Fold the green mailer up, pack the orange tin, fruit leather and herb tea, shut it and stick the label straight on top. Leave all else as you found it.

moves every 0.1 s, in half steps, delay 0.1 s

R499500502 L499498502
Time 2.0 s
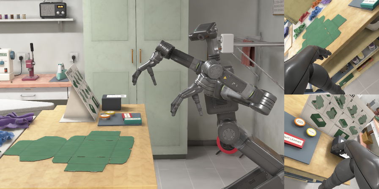C511 R504602873500600500401500514096t515488623i521606624m504606625r487607622l472604602e537563948 L549611725500600500599500486096t515512623i521394624m504394625r487393622l472396602e635603741

R501494502 L499494502e506490502
R502480501e505484497 L501482502e514466502
R504464501499500502500e509468497 L504466501e520444502
R503452503e514456496 L504452501499500502500e521430500
R501446502e514452496 L503444503e518426497
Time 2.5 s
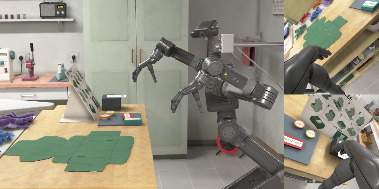C511 R504597873499600500401499513096t515488623i521606624m504606625r487607622l472604602e538559948 L550606725500600500599500486096t515512623i521394624m504394625r487393622l472396602e637596741

R499442502e514450494 L499442502e512428495
R499450502e512454493 L498450501e510436495
R497460503e512458495 L498458501e508444494
R497462503e509458497 L497458503e507446496
R497458503e509456497 L497454503e506444495
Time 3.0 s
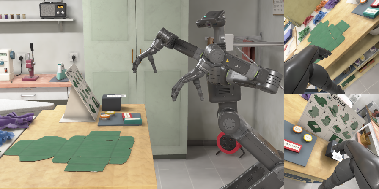C511 R505584873499600500401499514096t515488623i521606624m504606625r487607622l472604602e542547948 L550593725499600500599501486096t515512623i521394624m504394625r487393622l472396602e640579740

R497456503e510456495 L497454503e506442495
R497460503e507460496 L497458503e507446496
R498460501e507458496 L499458504e507442498
R498462501e506458495 L497458503e505442497
R497472503501500498500e503462497 L498466501e507442498
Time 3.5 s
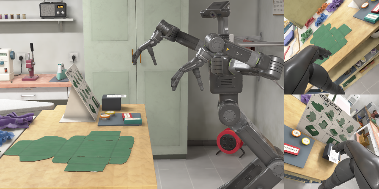C511 R504573873499600500401499514096t515488623i521606624m504606625r487607622l472604602e544536947 L550582725499600500599501486096t515512623i521394624m504394625r487393622l472396602e642564739

R497484503e501476498 L497480503501500498500e506456500
Le504478501
hold
hold
hold
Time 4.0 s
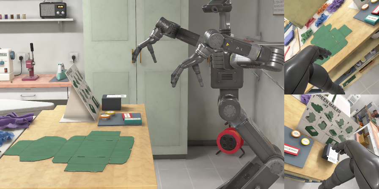C511 R504570873500600500401500514096t515488623i521606624m504606625r487607622l472604602e545531947 L550579725500600500599500486096t515512623i521394624m504394625r487393622l472396602e643555739

hold
hold
B500503500
B500507501
B500512502
L497500497 B500518503
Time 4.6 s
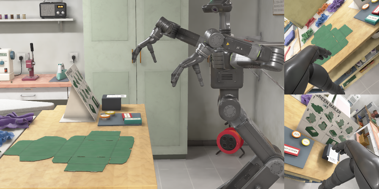C511 R504570871500600500401500513096t515488623i521606624m504606625r487607622l472604602e545531946 L550579724500600500599500487096t515512623i521394624m504394625r487393622l472396602e643555738

B500523503
B500528504
R498500501 B501532505
B501537506
B500540506
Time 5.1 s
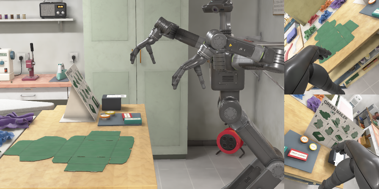C511 R502570855500600500401500512096t515488623i521606624m504606625r487607622l472604602e542531932 L550579708500600500599500488096t515512623i521394624m504394625r487393622l472396602e643555725

B500544506
B500548507
B501551508
B501554508
B501556508
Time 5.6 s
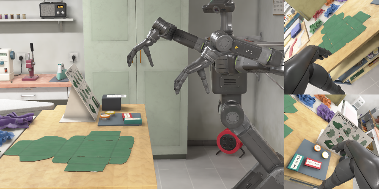C511 R498570827500600500400500509096t515488623i521606624m504606625r487607622l472604602e536531906 L550579681500600500600500491096t515512623i521394624m504394625r487393622l472396602e643555702

B500558508
B500560509
B500561509
B500561509
B501561509
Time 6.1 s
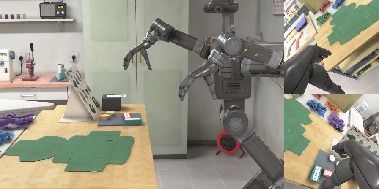C511 R495570791500600500400500506096t515488623i521606624m504606625r487607622l472604602e531531872 L552579648500600500600500494096t515512623i521394624m504394625r487393622l472396602e644555672

B501561509
B500560509
B500559509
B501557509
B501555508
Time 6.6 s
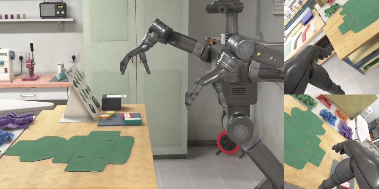C511 R493570755500600500400500503096t515488623i521606624m504606625r487607622l472604602e526531837 L555579613500600500600500497096t515512623i521394624m504394625r487393622l472396602e646555640

B500553507
B500551507
B500546507
B500543507
B500539506
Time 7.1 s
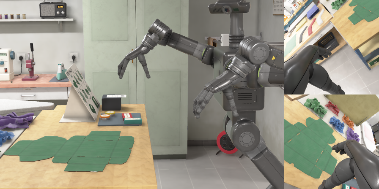C511 R493570724500600500400500500096t515488623i521606624m504606625r487607622l472604602e523531807 L558579584500600501600500500096t515512623i521394624m504394625r487393622l472396602e649555614

B501535505
B501530504
B500526504
B500521503
B500517502
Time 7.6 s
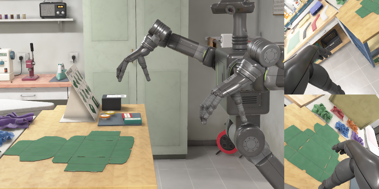C511 R492570706500600500400500498096t515488623i521606624m504606625r487607622l472604602e522531787 L560579567500600501600500502096t515512623i521394624m504394625r487393622l472396602e651555597

B500511502
B500506501
hold
hold
hold
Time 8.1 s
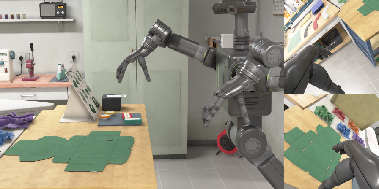C511 R493570702500600500400500498096t515488623i521606624m504606625r487607622l472604602e521531782 L561579563500600500600500502096t515512623i521394624m504394625r487393622l472396602e651555591

hold
hold
hold
hold
hold
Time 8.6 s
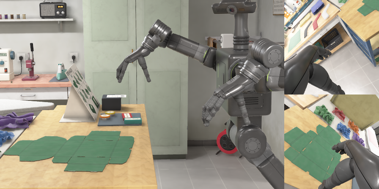C511 R493570701500600500400500498096t515488623i521606624m504606625r487607622l472604602e521531781 L561579563500600501600500502096t515512623i521394624m504394625r487393622l472396602e651555591

hold
R500502500499500498500
R503504497495500494500
R509510492491500489500
R514514488484500483500e498510508
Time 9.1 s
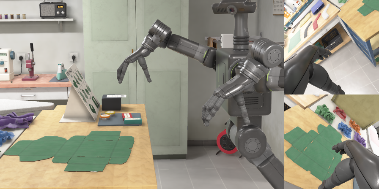C511 R494571700502600498400502498096t515488623i521606624m504606625r487607622l472604602e521532781 L561579563500600500600500502096t515512623i521394624m504394625r487393622l472396602e651555591

R520518481478502477500e498510508
R526518476472504469500e497514510
R532516470467506463500e494526513
R537512465463508458500e494528513
R543504461456510451500e495532517
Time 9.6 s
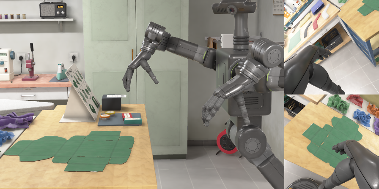C511 R502575693527593475404528497096t515488623i521606624m504606625r487607622l472604602e520536784 L561579563500600500600500502096t515512623i521394624m504394625r487393622l472396602e651555591

R544492459454514445500e495534517
R542480458450518437500e496540522
R537462459445522432500e498540522
R525446464444526427500e500544527
R512430468443530418500e500548527
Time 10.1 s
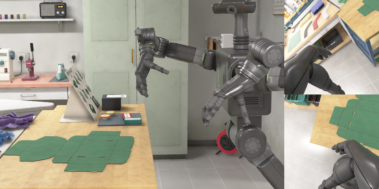C511 R514568680560548436431571488096t515488623i521606624m504606625r487607622l472604602e519545789 L561579563500600500600500502096t515512623i521394624m504394625r487393622l472396602e651555591

R492416477443536412500e504550530
R467408490442538406500e505552526
R441402508442542401500e509552532
R413412526443542396500e513554535
R388426546445544392500e514556531
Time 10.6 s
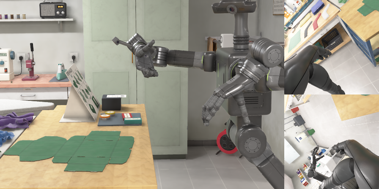C511 R507542676536463415494590458096t515488623i521606624m504606625r487607622l472604602e520557797 L561579563500600500600500502096t515512623i521394624m504394625r487393622l472396602e651554591

R364442564448544388500e516552530
R351470581448544387500e520554531
R342504597449542385500e521552529
R344536610449540385500e524550530
R352568619451540385500
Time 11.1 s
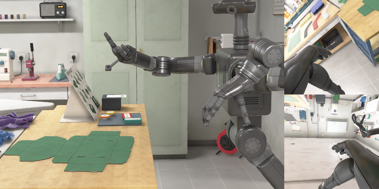C511 R467533696447436444541539417096t515488623i521606624m504606625r487607622l472604602e525570805 L561579563500600500600500502096t515512623i521394624m504394625r487393622l472396602e651555591

R368596621452538388500
R387614621455536391500
R409622617455534397500
R429624612458534404500e522534517
R450624604460532411500e521538513
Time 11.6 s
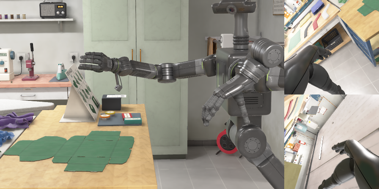C511 R435562728401503485513469406096t515488623i521606624m504606625r487607622l472604602e531580812 L561579563500600500600500502096t515512623i521394624m504394625r487393622l472396602e651555591

R471620590464528418500e521532513
R487614580466526423500e519526512
R502604565469522430500e518522510
R513594556469518435500e518518510
R522582546471514441500e516516509
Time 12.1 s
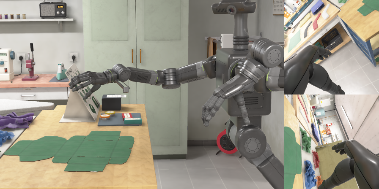C511 R431594749424565495462450422096t515488623i521606624m504606625r487607622l472604602e537587816 L561579563500600501600500502096t515512623i521394624m504394625r487393622l472396602e651555591

R525572535476512449500e514514508
R526558526480510456500e512512508
R523546521482508463500
R523536515486506471500
R517524511490504478500
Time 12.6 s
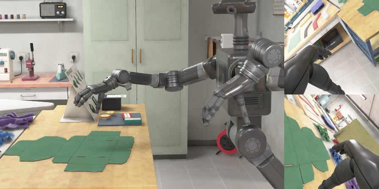C511 R439612756456589485436458436096t515488623i521606624m504606625r487607622l472604602e540591818 L561579563500600500600500502096t515512623i521394624m504394625r487393622l472396602e651555591

R510516507492502485500
R505508506
R501502502499500498500
hold
hold
R498500501
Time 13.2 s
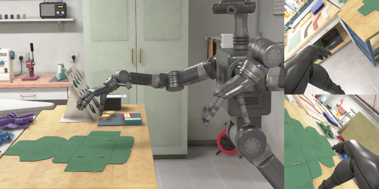C511 R442615757464592482431461439096t515488623i521606624m504606625r487607622l472604602e541591819 L561579563500600500600500502096t515512623i521394624m504394625r487393622l472396602e651555591

hold
hold
hold
R497500503
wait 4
Li498500500m500513500r500505501
Li496500500m500539491r500528499l501515506
Li495500500m501556468r501560478l505546502
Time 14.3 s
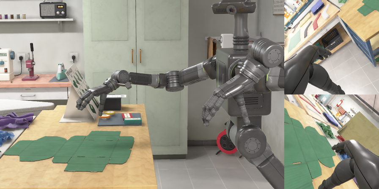C511 R442615757464591482432461439096t515488623i521606624m504606625r487607622l472604602e541591819 L561579563500600500600500502096t515512623i521394624m504397625r487394622l472396602e651555591

Lm502546454r502559452l507563478
Li498500500m502523460r504534447l506547454
Lm501506479r502508466l504519457
Ll500500479
Ll500498495
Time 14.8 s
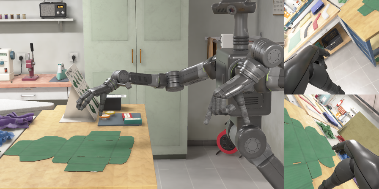C511 R442615757464591482432461439096t515488623i521606624m504606625r487607622l472604602e541591819 L561579563500600500600500502072t515512623i516395624m506456576r490460569l479462567e651555591

Lm500500499l501500498
Ri498500500m500487500r500495501 Ll501500498
Ri496500500m500461491r500472499l501485506
Ri495500500m501444468r501440477l505454502 Ll500500499
Rm502454454r502441452l507437478
Ri498500500m502477460r505466447l506453454
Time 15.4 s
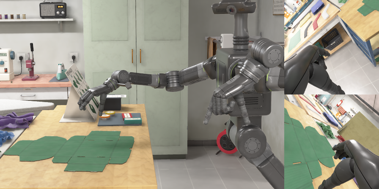C511 R442615757464591482432461439083t515488623i517606624m504567615r485574619l473585609e541591819 L561579563500600500600500502072t515512623i516395624m506456574r490460566l479461560e651555591

Rm501494479r503492468l504481457
Rr500500492l500500479
Rr500500498l501500496
R498502501t500502501i500498501m500500499r499500498l501500497 L484502512500502500500t500498501i500502501
R493504502t500506502i500494502m500500498r500500496l501500497 L452514536501506504500t500494502i500506502m500500499r500500498l500500499
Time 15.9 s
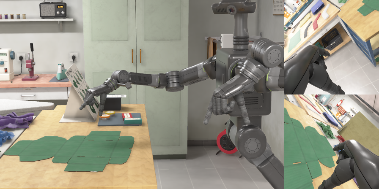C511 R442615757464591482432461439072t515488623i516605624m506544575r490540569l478539562e541591819 L561579563500600500600500502072t515512623i516395624m506456574r490460566l479461560e651555591

R491506502t500501500i500499500m500500499r500500498 L423524556500510506500t500499500i500501500m500501500r500499500l500500499
R489506503t500501500i499500500 L409528567500512508500t500499500i499500500m500500501l501500500
R489506503t499500500i500501500m500500501 L409528567500512508500t499500500i500499500m500500501r500500501l500500501
R491506503i500501500 L409528567500512508500t500499500
R493506502t500502500i500499500 L412528566502512509500t500498500i500501500
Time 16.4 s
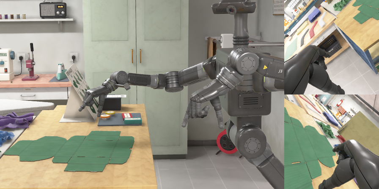C511 R440616757464592482431461439067t515491624i515602625m506544574r490540566l479539559e540592818 L543585576495600501600505494067t515509624i515398625m506456575r490459566l479461560e643555585

R491506502t500502500 L411528567502512509500t500498500
R491506502t500502500i499499500 L411528567500512508500t500497501i500502501
R491506502t500505501i500498500m500500499r500501500 L412528566500512508500t500498500i500501500
R491506503t500502500i500504499m500499500 L412528566502512509500t500497501i500503501
R493506504t500503500i500503499 L412526566502512509500t500493501i500507501m500500498r500500499l501500499
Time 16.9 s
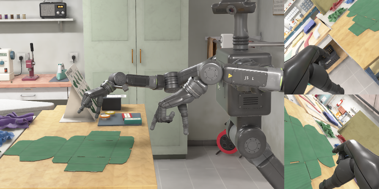C511 R438618757464592482432461439059t515495625i515595627m506544574r490540566l479539559e539592816 L517594594488599503598513482062t515505624i515401626m506456575r490460566l478461560e620556575

R493504504t500510502i500496501m500500499r500500499l500500499 L414526566500512508500t500498500i500502500m500500499r499500500
R493506502t500501500i500500499m500501500r500500501l500500501 L414526566499512510500t500494501i500505501r500500499
R493506502t500500499i500498499r500500501 L414528566499512510500t500503499i500497499m500500501r500500501
R493506502t500497499i500502499m500500501l500500501 L414528564502512509500t500498500i500502500r501500500
R493504502t500500499i500503498 L412528564502512509500t500489501i500511501m500500498r500500498l500500498
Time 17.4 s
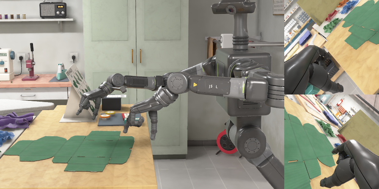C511 R436620757464592482431461439054t515499625i515594627m506544574r490540566l479539560e538593814 L496600609482598504594519472054t515500625i515406627m506456574r490460566l479461559e600560571

R493504502t500501500i500505498 L414526564500512508500t500499499i500501499m501500500r499500500l500500501
R493504502t500503500i500505498 L414526566500512508500t500500499i500499500m500500501r499500500l500500501e403524519
R493504502t500502500i500505498 L414526564499512510500t500492500i500508500m500500499r500500499l500500499
R493504502t500505501l500500499 L414526566501512511500t500500499i500501499m499500500r500500501l500500501
R495502503t500516501i500493501m500500498r500500498l500500498 L416528565502512509500t500495500i500503500r500499500l501500500
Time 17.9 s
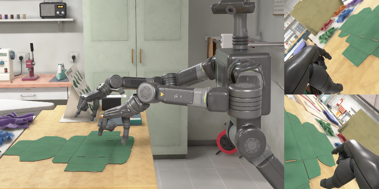C511 R433621757464592482431461439052t515501624i515593627m506544575r490540566l479539560e537593813 L472608625476597507589525462048t515496625i515410627m506456574r490460565l479461559e574567575

R496502501t500502499i500505498m500500499r499500500l500500499 L414526564500512508500t500504499i500494499m500500501r500500501l500500501
R495504503i500502498m500500501 L414526564499512510500i500498498
R493504502t500495496i500503497m500500501r500500501l500500501 L414526564501510511500t500501497i500500496
R495504503i500498498 L415526562501510511500t500496499i500503500e420524564
R496504501t500503497i500496495 L413526562500512508500t500500499i500499500e425522571
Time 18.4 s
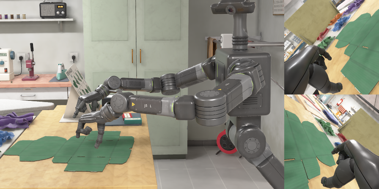C511 R431623758464592482431461439047t515505623i515591626m506544574r490540566l478539559e536594811 L449616642470595511582532453046t515495624i515411624m506456574r490460566l478461560e551575587

R496504501t500513497i500491501m500500498r500500498l501500499 L413526562500512508500t500499498i500502499e426522580
R494508500t500501497i500498495m501500500r499500500l501500500 L415530560501512511500t500494501i500509499m500500499r500500499l501500499
R491514502t500503499i500497500m500500499r500500499 L419534555501510511500t500500498i500503494m500500501r500499500l501500500
R487532500t500494499i500504498m500500501r500500501 L428548545500508508500t500497497i500501498m500500501r500499500
R480562498t500500499i500501500 L443570531t501491500i501507500m500500498r500500499l500500499
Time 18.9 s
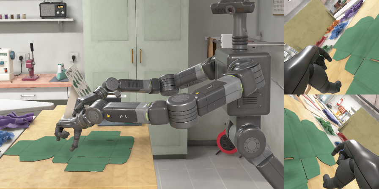C511 R429626758464592482431461439038t515511619i515585622m507544574r490540566l479539559e535594809 L426624658465592515574538445038t515490623i515418622m506456574r490460566l479461559e532582609

R478572498t500506498i500493499m500500499r500500498l500500499 L464578514t500502498i500498498m500500499r500501500l500500501
R488546498t500499499i500499497m500500501r499500500l500500501 L485550502t500499499i500501499l499500500
R498510499t500503499i500497500m500500499r500500499l500500499 Lt500493497i500506498m500500498r500499498l500500498
Rt500506499i500494500m500500497r500500497l500500498 Lt497503497i499497499m500500501r500499500l501500500
Rt500497499i500502497m500500501r500500501l501500500 L504496499t498505498r500500501l501500501
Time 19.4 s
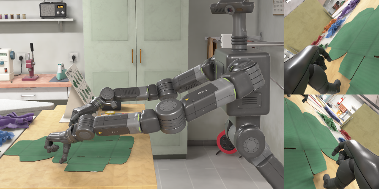C511 R425638758464592481431461439036t515512618i515583621m506544574r490540565l479539559e532599802 L417638663463592515573539443033t516486620i516420620m506456573r490460565l478461559e526590626

Rt499494500m500500502l500500501
Rt500493500m500500502r500500502
Rt500497500
hold
R505494497 L504494499
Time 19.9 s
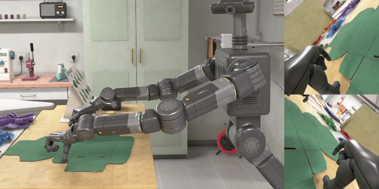C511 R425638758464592482431461439040t515509617i515585618m506544574r490540566l478539559e532599801 L417638663463592515573539443041t514491618i515415619m506457574r490460566l479461560e526590626

R505492497 L507494498t501500500
R505494497 L506494500
L504496499
hold
hold
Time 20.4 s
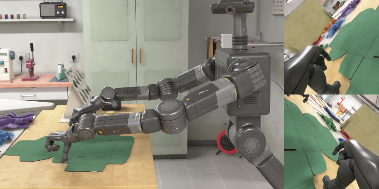C511 R425637757464592482431461439041t515508617i515585618m506544574r490540566l478539559e533599802 L417637662463592515573539443041t515491618i515415619m506456574r490460566l479461560e527590625

R504506501 L504504501
R503514503 L503514503
R503520503 L503520503500502500500
R504518501 L505518504
R519510493500498500500 L521512508500504500500
R531508486502494499500 L538510511499506498500t501502500
